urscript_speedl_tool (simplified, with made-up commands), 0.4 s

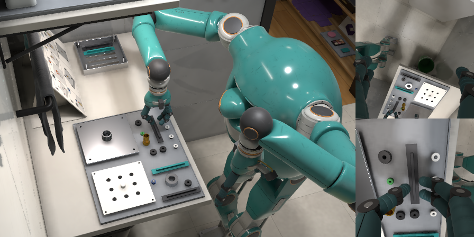R 5 1287 1172, 0 100 1, 94 0 33, 12, tips 0 -15 145, 12 14 146, -12 14 146. L 222 1030 728, 1 100 0, -76 1 -65, 126, tips 0 75 145, 12 -74 147, -12 -74 147. Base. Camera 1350, 5 74 68, 100 -6 0

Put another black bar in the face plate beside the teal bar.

right: speedl(in_tool([0.002, -0.004, 0.047, 0.00, 0.00, 0.00]), a=5)
right: rq_move(230)
right: set_thumb([0.000, 0.000, 0.000])
right: set_index([0.000, 0.000, 0.000])
right: set_middle([0.000, 0.000, 0.000])
left: speedl(in_tool([0.000, 0.000, 0.000, 0.00, 0.00, 0.00]), a=5)
left: rq_move(0)
left: set_thumb([0.000, 0.000, 0.000])
left: set_index([0.000, 0.000, 0.000])
left: set_middle([0.000, 0.000, 0.000])
set_base([0.000, 0.000, 0.000])
